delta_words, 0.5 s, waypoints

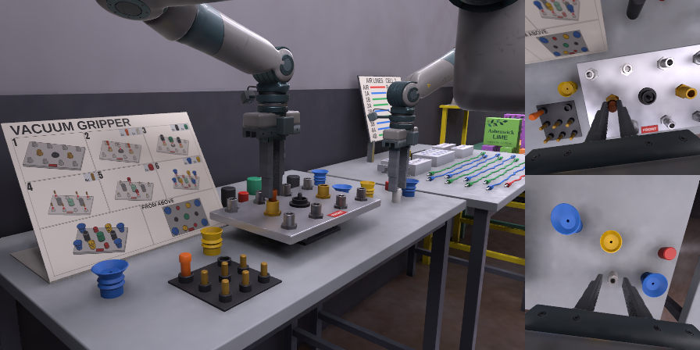R 388 291 1206, 0 100 0, 67 0 74, 47. L 21 226 891, 0 100 0, 67 0 74, 20. Base. Camera 340, 0 21 98, 100 0 0

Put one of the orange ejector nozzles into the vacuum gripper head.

R down 10 tipaway 0 L down 2 tipaway 0 close 10 B500500500
